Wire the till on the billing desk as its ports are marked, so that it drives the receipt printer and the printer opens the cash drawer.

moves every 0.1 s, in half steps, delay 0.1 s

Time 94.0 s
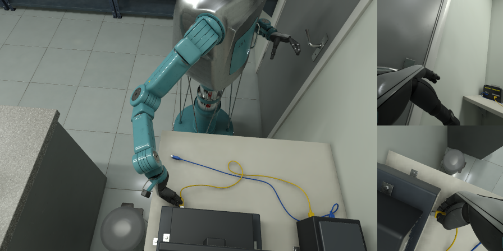C560 R500717299583540461460591508005t516556617i520577627m504577625e464688387 L622712477498530405416551518096t515512623i521394624m504394625e536699541

R503498486497494498500e498490492
R509498489496514500500
R512498491496524500500
R513498489497524498500
R508498486497506498500
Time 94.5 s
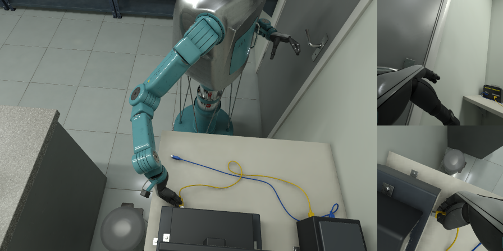C560 R501717299580540454461591512005t515557617i520577627m504577625e464689389 L622712477498530405416551518096t515512623i521394624m504394625e536698541

R503498483496486500500
R498498483496476500500
R500498484497478498500
R505498487497494498500
R511498488496512500500
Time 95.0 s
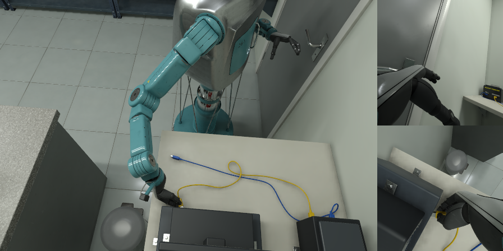C560 R500717298585539464460592507005t515557617i520577627m504578625e463687386 L622712477498530405416551518096t515512623i521394624m504394625e536698541

R510498490496514500500
hold
hold
hold
R511500488497510498500
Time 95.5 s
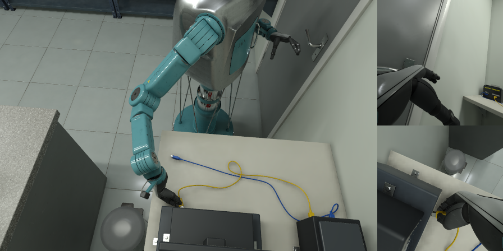C560 R500717298582540459460591509005t515557617i520577627m504578625e464688387 L622712477498530405416551518096t515512623i521394624m504394625e536698541

R514500487497518498500
R511498488497504498500
R504498484496486500500
R501498482496476500500
R503498483497478498500
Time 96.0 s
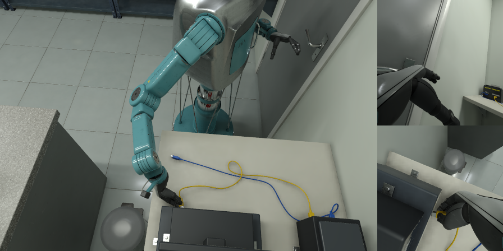C560 R500717298583540461460591508005t515557616i520577627m504578625e464688386 L622712477498530405416551518096t515512623i521394624m504394625e536698541

R507498483497494498500
R512498486496514500500
R516498488496524500500
R516498488497522498500
R511498485497504498500
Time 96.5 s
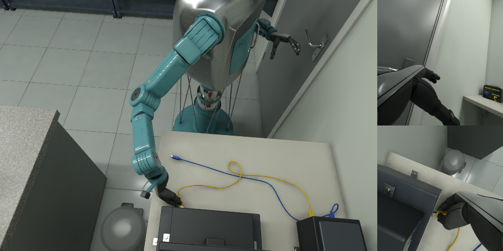C560 R501717298579540454461591512005t514558616i520577627m504579625e464689388 L622712477498530405416551518096t515512623i521394624m504394625e536698541

R505498482497486498500
R502498480497476498500
R504498481495478497500
R507498483494496499500e498492492
R512498486496514500500
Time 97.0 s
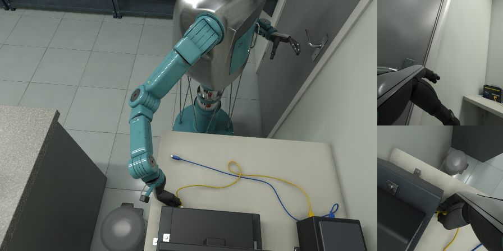C560 R500717298584540464460591507005t514558616i520577627m504579625e463686385 L622712477498530405416551518096t515512623i521394624m504394625e536698541

R517498486497522498500
R517498486497522498500
R512496484495506497500
R508496482495486497500
R505496480495476497500
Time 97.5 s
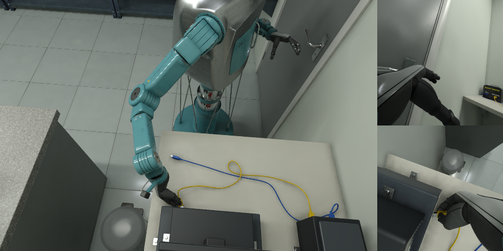C560 R500717297581540458460591510005t513559615i520578627m504580626e463687386 L622712477498530405416551518096t515512623i521394624m504394625e536698541

R505496480496478500500
R510498483496494500500
R514498487495512497500
hold
R515498490497506498500
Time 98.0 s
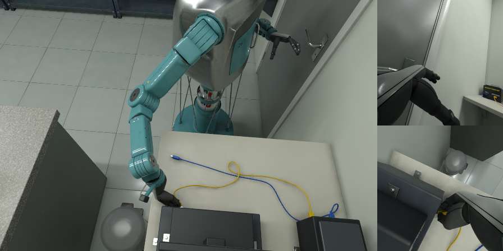C560 R500717297582540460460591509005t515559616i520578627m504580626e463687385 L622712477498530405416551518096t515512623i521394624m504394625e536698541

hold
hold
hold
R515498485497510498500
R518498485497516498500
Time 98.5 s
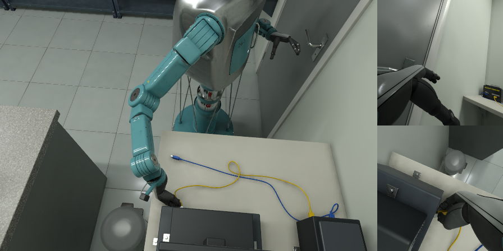C560 R500717297581540457460591511005t514559615i520578627m504580626e463687386 L622712477498530405416551518096t515512623i521394624m504394625e536698541

R516498484497502498500
R513500482497486498500
R509500480495476497500
R510498483495476497500
R513498485497494498500
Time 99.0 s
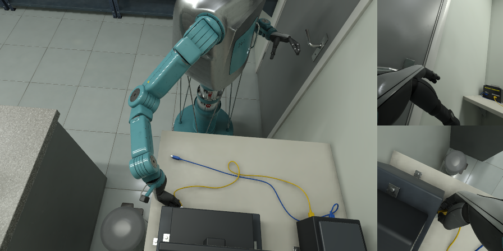C560 R500717296584540465459591507005t514559615i520578627m504580626e464685383 L622712477498530405416551518096t515512623i521394624m504394625e536698541

R517500486497514498500
R519500487495524497500
R519500486495522497500
R516500484497504498500
R513498482497486498500
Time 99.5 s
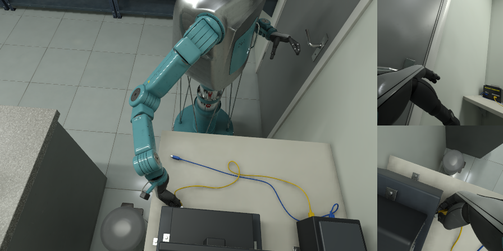C560 R500717296579541454460591512005t514559615i520578627m504580626e464688386 L622712477498530405416551518096t515512623i521394624m504394625e536698541

R509500480497476496500
R509500480496476495500
R513500482495494497500
R518500485494514499500e499506506
R519500486494524499500
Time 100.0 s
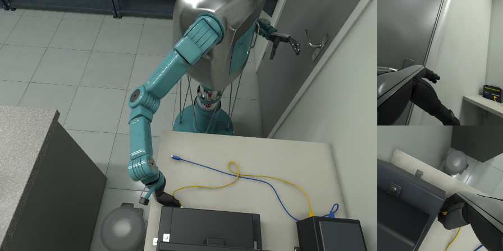C560 R500717296583541461459591509005t514559615i519578627m504580626e463686384 L622712477498530405416551518096t515512623i521394624m504394625e536699541

R518500485495522497500
R515500481495504497500
R512500479495484497500
R510500478495476497500
R510500478495478497500
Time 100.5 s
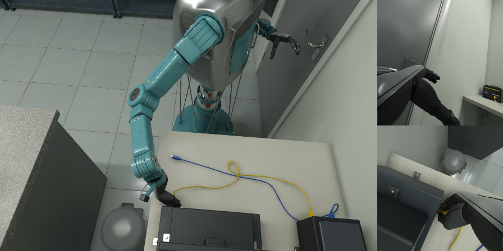C560 R500717296583540462460591509005t514559615i519578627m504580626e463685384 L622712477498530405416551518096t515512623i521394624m504394625e536699541

R513500480495494497500
R516500484495512497500
R516500484494512499500
hold
hold
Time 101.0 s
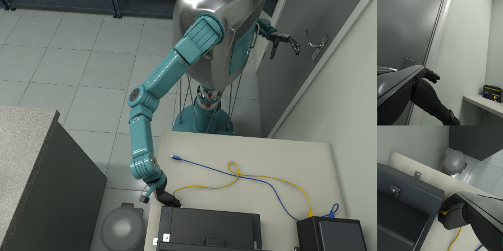C560 R500717296582541460459591510005t514559615i519578627m504580626e463686384 L622712477498530405416551518096t515512623i521394624m504394625e536699541

R515500494
R514500503
R514500503
hold
R509502496
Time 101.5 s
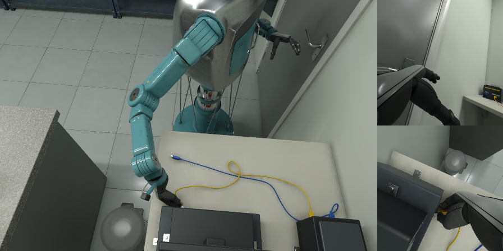C560 R501717297582540459460591508005t517558616i521578627m504579626e463687386 L622712477498530405416551518096t515512623i521394624m504394625e536699541

R507502495
hold
hold
R508502498
R509502505
R508502518
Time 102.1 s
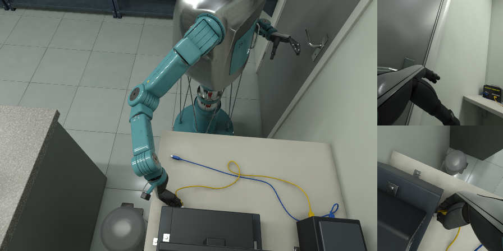C560 R501717297582539459460591508005t517558616i521578627m504578626e463687387 L622712477498530405416551518096t515512623i521394624m504394625e536699541

R507500529
R502500524
hold
hold
hold
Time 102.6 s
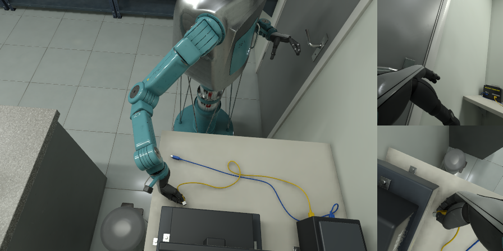C560 R502717302582539459460592507005t518557617i521578627m504577626e462689391 L622712477498530405416551518096t515512623i521394624m504394625e536699541

hold
R505498507493496512500
R510498515486492524500
R514498519485492531500
R515498518484492532500
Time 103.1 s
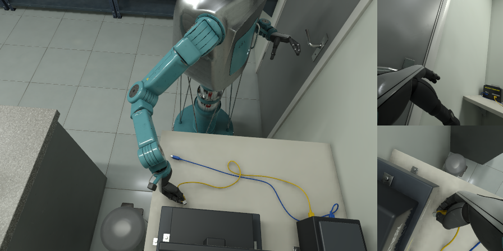C560 R503717304579546459450587500005t518557617i521578627m504577626e460688393 L622712477498530405416551518096t515512623i521394624m504394625e536699541

R513500514484490532500
R513502514484490532500e485486506
R514504512484490532500e486484504
R515502511485490531500
R513502510483490530500
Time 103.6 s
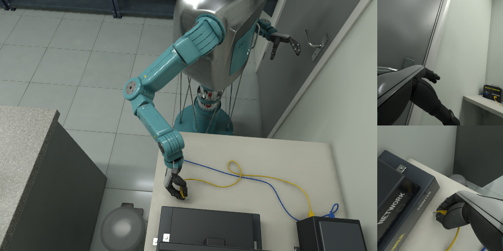C560 R507718308566562457427566483005t518557617i521578627m504577626e457685394 L622712477498530405416551518096t515512623i521394624m504394625e536698541

R513504510485492531500
R513504510484492532500
R514506508484490532500
R514506508485490531500e497486485
R514506508485490531500e498486483
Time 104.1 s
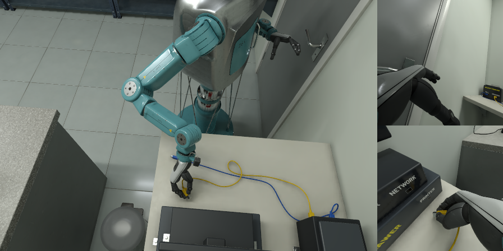C560 R510719310550572452414539468005t518557617i521578627m504577626e457683392 L622712477498530405416551518096t515512623i521394624m504394625e536698541

R514506508482490531500e502488480
R514506508482490531500e506492478
R514506508485492531500e507492474
R514508508485492531500e511492472
R514510508485490531500e511492472
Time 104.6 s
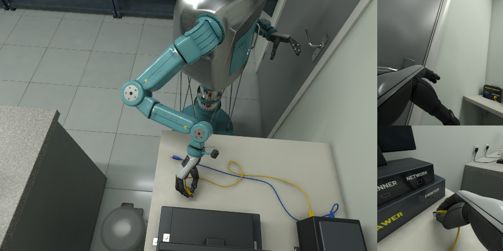C560 R513721312533576444410507457005t518557617i521578627m504577625e458680386 L622712477498530405416551518096t515512623i521394624m504394625e536699541

R512510507485490531500
R512512507484490532500e519512483
R514514508485490531500e522524494
R514520508485492526500
R510526506487494523500
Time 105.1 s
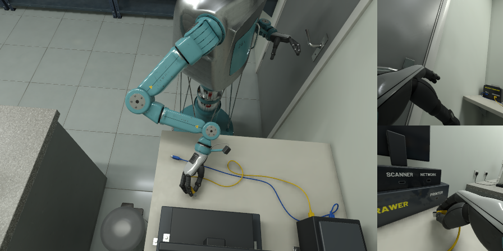C560 R515724314516575435417475450005t518557617i521578627m504577625e463683382 L622712477498530405416551518096t515512623i521394624m504394625e536699541

R505528503493496512500
R502524501
R500514500
R500506500502500501500
hold
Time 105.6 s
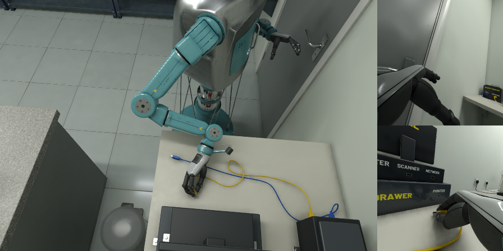C560 R516729314512572432421466450005t518557617i521578627m505577625e465686382 L622712477498530405416551518096t515512623i521394624m504394625e536699541

hold
Rt498490505i500506500m500507500
Rt496481508i500511500m500513500
Rt494473509i500515499m500516499
Rt496483505i500508499m500513499
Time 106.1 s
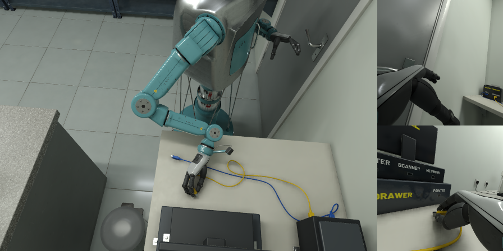C560 R516729314511572432421465450024t517548621i521588627m505588625e465686381 L622712477498530405416551518096t515512623i521394624m504394625e536699541

Rt495483505i500498500m500499500
Rt495488503i500493501m500493501
Rt495492502m500491501
Rt495496500i500496500
Rt495500499
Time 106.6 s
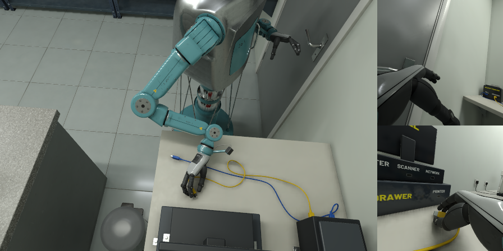C560 R516729314511572432421465450023t517546622i521584627m505585625e465685381 L622712477498530405416551518096t515512623i521394624m504394625e536699541

Rt496503497
R499506502t496506496m500499500
Rt497507496
Rt498506497
Rt499505499
